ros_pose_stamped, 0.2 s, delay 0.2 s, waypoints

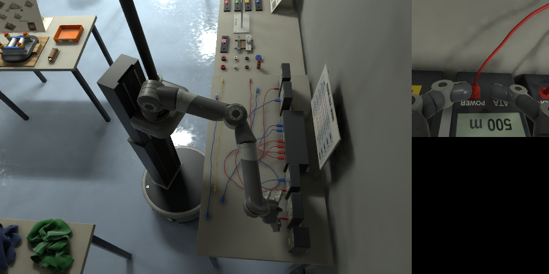R 769 -139 67, 39 27 -88, -45 89 7, 22, tips 0 -24 158, 30 124 158, 0 22 160, -30 118 163. Base. Camera 731 -588 1507, -30 42 -86, 89 45 -8
pose: {position: {x: 0.7689, y: -0.1391, z: 0.0671}, orientation: {x: -0.215, y: 0.945, z: 0.090, w: 0.229}}
gripper: {position: 0.0224}
thumb: {thumb_x: 0.0000, thumb_y: -0.0235, thumb_z: 0.1580}
index: {index_x: 0.0303, index_y: 0.1241, index_z: 0.1576}
middle: {middle_x: 0.0000, middle_y: 0.0222, middle_z: 0.1602}
ring: {ring_x: -0.0303, ring_y: 0.1183, ring_z: 0.1625}
base: {forward: 0.0000, left: 0.0000, turn_left: 0.000}

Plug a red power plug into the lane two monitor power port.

pose: {position: {x: 0.7410, y: -0.1222, z: 0.0969}, orientation: {x: -0.213, y: 0.947, z: 0.085, w: 0.227}}
gripper: {position: 0.0220}
thumb: {thumb_x: 0.0000, thumb_y: -0.0239, thumb_z: 0.1579}
index: {index_x: 0.0303, index_y: 0.1252, index_z: 0.1573}
middle: {middle_x: 0.0000, middle_y: 0.0217, middle_z: 0.1604}
ring: {ring_x: -0.0303, ring_y: 0.1239, ring_z: 0.1571}
base: {forward: -0.0002, left: 0.0000, turn_left: -0.001}
